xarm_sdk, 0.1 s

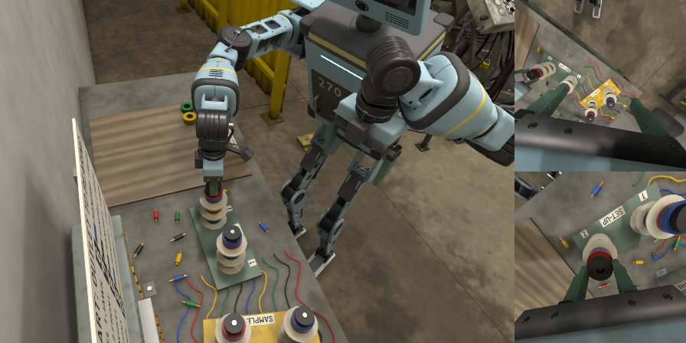R 613 -26 999, 0 1 -100, 64 77 1, 41. L 506 268 1259, 0 0 -100, 0 100 0, 110. Base. Camera 1015 463 1755, -51 -44 -74, -72 69 9
right.set_servo_cartesian([613.1, -26.2, 998.9, 179.6, -0.5, 140.4])
right.set_gripper_position(317)
left.set_servo_cartesian([506.0, 268.1, 1259.2, -179.9, 0.1, 180.0])
left.set_gripper_position(850)
base.move(0.0, 0.0, 0.0)

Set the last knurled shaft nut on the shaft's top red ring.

right.set_servo_cartesian([613.0, -26.2, 994.9, 179.5, -0.5, 140.3])
right.set_gripper_position(240)
left.set_servo_cartesian([506.3, 268.1, 1259.2, -179.9, 0.1, 180.0])
base.move(0.1, 0.1, 0.0)
